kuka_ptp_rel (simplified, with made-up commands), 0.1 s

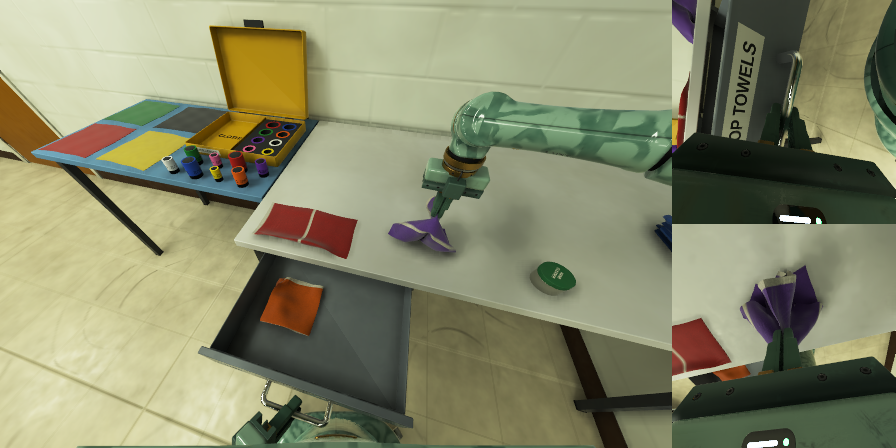R joints 110 43 -105 93 126 -97 97, 541 -238 927, 0 0 -100, -31 -95 0, 2. L joints -41 29 -31 121 -42 -8 -38, 195 87 697, 66 -55 -51, -53 14 -84, 12. Torso joints 268. Base. Head 0 49. Camera 173 0 1300, 66 0 -75, 0 -100 0

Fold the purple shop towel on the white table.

R: PTP_REL {A1 -0.36, A2 0.60, A3 -0.26, A4 2.00, A5 -1.06, A6 0.77, A7 1.14}
R: GRIP(0.0)
L: GRIP(0.0)
